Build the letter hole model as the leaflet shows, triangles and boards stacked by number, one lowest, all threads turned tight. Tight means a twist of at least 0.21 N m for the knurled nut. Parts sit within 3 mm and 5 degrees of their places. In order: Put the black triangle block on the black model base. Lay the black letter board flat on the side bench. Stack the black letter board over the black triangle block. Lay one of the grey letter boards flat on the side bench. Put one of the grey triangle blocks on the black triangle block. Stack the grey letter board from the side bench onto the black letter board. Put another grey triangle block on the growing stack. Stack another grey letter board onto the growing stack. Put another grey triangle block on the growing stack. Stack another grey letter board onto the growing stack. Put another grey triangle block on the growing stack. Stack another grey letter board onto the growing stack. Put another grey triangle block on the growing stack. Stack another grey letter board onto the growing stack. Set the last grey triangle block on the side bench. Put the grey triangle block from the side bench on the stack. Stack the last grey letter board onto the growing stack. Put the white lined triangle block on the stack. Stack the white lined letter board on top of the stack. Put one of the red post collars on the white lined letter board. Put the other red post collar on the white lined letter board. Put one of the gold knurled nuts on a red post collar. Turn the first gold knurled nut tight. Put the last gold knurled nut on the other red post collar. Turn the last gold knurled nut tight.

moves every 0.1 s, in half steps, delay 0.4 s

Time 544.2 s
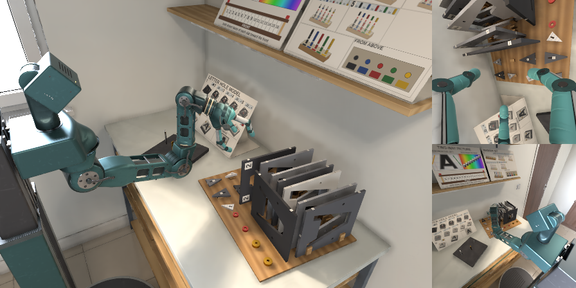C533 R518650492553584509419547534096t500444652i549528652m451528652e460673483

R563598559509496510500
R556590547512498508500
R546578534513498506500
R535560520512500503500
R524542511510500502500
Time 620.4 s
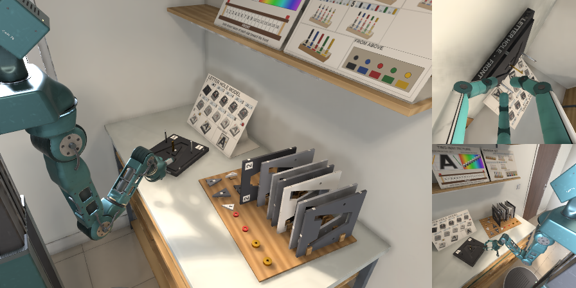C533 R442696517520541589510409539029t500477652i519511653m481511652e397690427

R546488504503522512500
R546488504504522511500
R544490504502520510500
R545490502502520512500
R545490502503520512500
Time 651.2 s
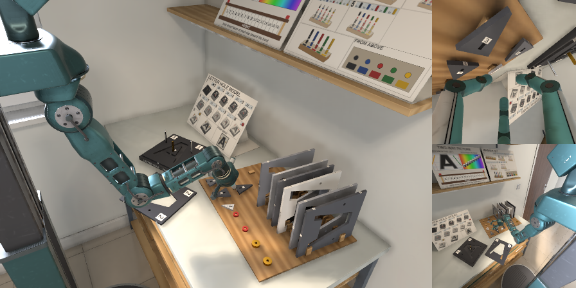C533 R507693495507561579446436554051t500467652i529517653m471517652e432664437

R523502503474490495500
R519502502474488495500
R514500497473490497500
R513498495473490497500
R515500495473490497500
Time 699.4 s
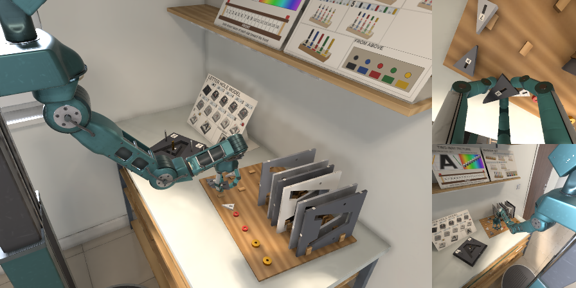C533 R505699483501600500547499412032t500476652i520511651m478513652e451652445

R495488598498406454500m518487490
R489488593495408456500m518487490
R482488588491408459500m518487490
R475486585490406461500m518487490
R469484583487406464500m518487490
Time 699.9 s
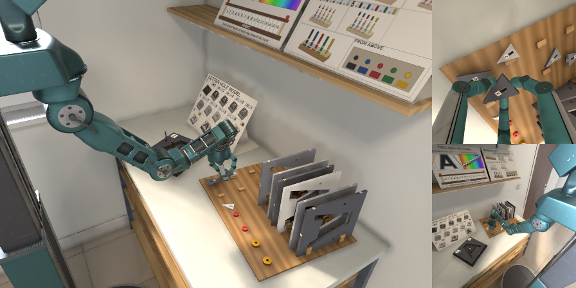C533 R507697505536593512588471464032t500476652i520511651m478513652e447651457

R462480579482406466500m518487490
R457476575479406467500i484491493m518486491
R449472570478406471500m518486491
R444468565475408472500m518486490
R437464560470408474500m518486490
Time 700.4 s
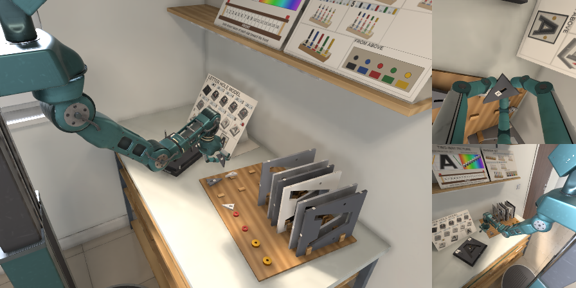C533 R501693529544580541569441542032t500476652i520511651m478513652e441648468

R433460556465408474500i484491492m518486490
R424460550462408477500m518486490
R415466542458410480500m518486490
R402480530455408483500m518486490
R394494520452406486500m518486490
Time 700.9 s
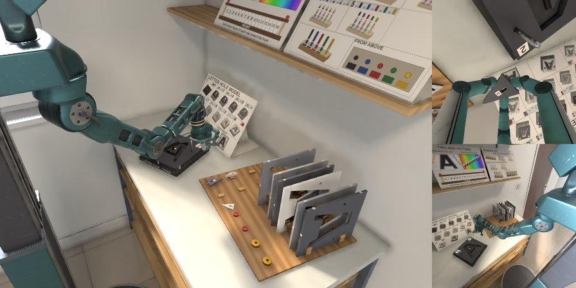C533 R487685545525581553502445584032t500476652i520511652m478513652e436644477

R398508509453414489500m518486490
R410512501457428493500m518486490
R432514497467446495500m518486490
R452510495476460496500m518486490
R476506496486478498500m518486490
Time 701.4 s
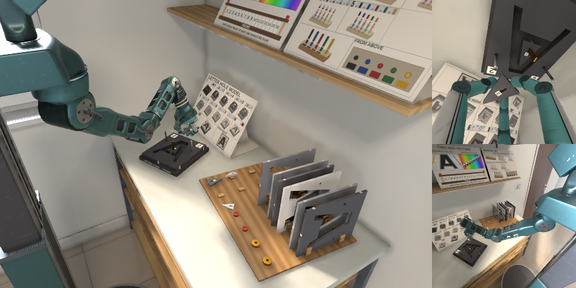C533 R462679555504596529425484564032t500476652i520511652m478513652e425638490

Rm517485490
Rm517485490
R501500498502500501500m517485490
Rm517485490
R500500500t499515493m517485490
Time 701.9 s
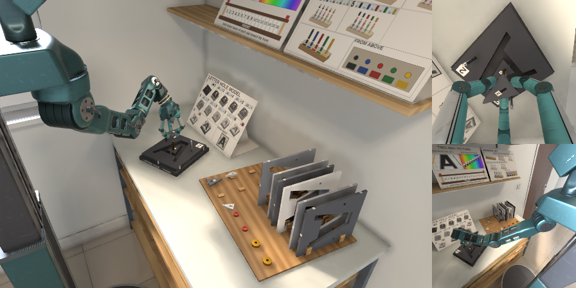C533 R446682553502600502403501526032t500476652i520511652m478513652e415637493

Rt499515493m517485490
R502504501m517485490
R502524501m518485490
R502542501497498501500m518485490
R500542500m518485490
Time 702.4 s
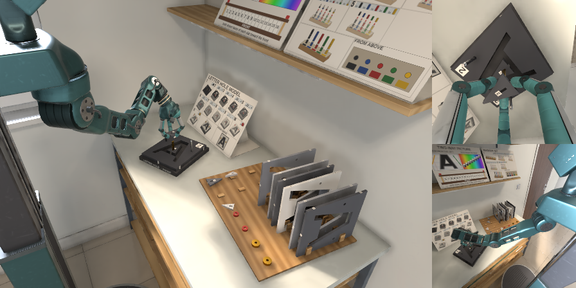C533 R446682553502600502403501526032t500476652i520511652m478513652e415637493

R499530502m518485490
R500522500m518485490
R500514500m518485490
R500512500i485492493m518485490
R500510500m518485490
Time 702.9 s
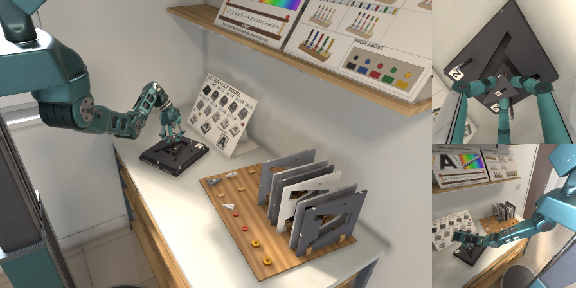C533 R446689553501600501403501525032t500476652i520511652m478513652e415637493

R501508498m518485490
Rm518485490
R500500500m518485490
Rm518485490
R500502500m518485490
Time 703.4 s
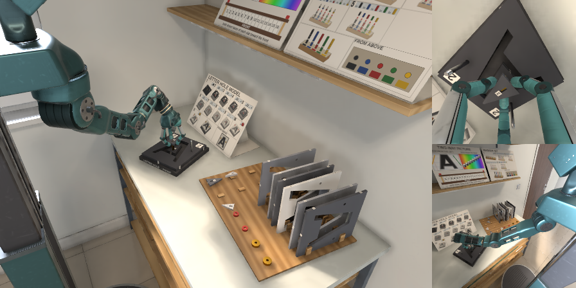C533 R446693554501600501403501525032t500476652i520511652m478513652e415637493

R500516500m518485490
R500530500m518484490
R500538500m518484490
R500536500m518484490
R500528500m518484490
R500520500m518484490
Ri485492493m518484490
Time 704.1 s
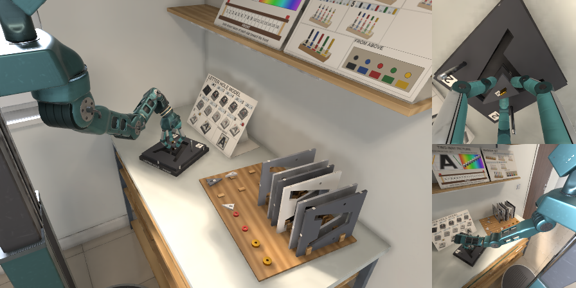C533 R446697553501600501403501525032t500476652i520511652m478513652e415637493

Rt499514494i485492493m517485490
Rt499514494i485492493m517485490
Rt499514494i485492493m517485490
Rt499511496i489494495m513489494
Rt500504499i496498499m504496499
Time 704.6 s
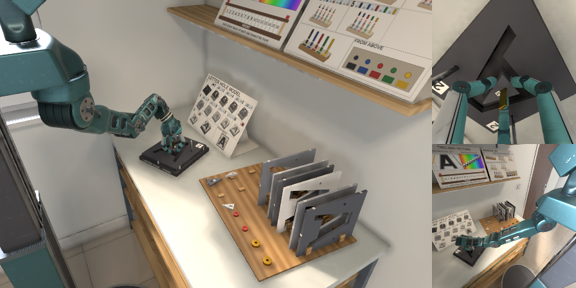C533 R446703554501600501403501525032t500476652i520511652m478513652e415636493

Rt500499500i501500500m499500500
Rt500499500
Rt500498500i501501500m499501500
Rt500498500i502501500m498501500
Rt500496500i505503500m496502500
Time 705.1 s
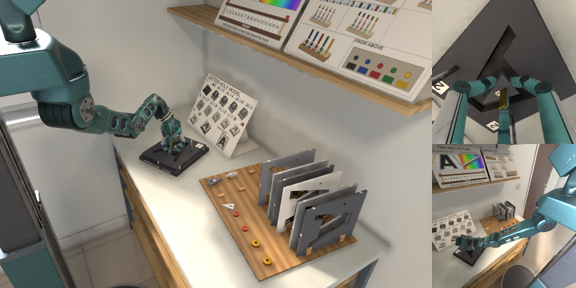C533 R446703554501600501403501525033t500476652i520512652m477513653e415636493

Rt500495500i506503500m496502500
Ri507504501m498501500
Rt500498500i507504501
Ri508505501
Ri508505502
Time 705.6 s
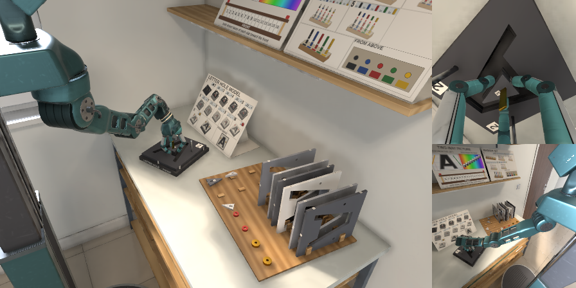C533 R446703554501600501403501525042t500470652i523513651m473516653e415636493

Ri508505502
R497492497i508505503
R497480497i509505503
R499464497
R500448500i504502501
R500440500i497498499
R500440500i495497499
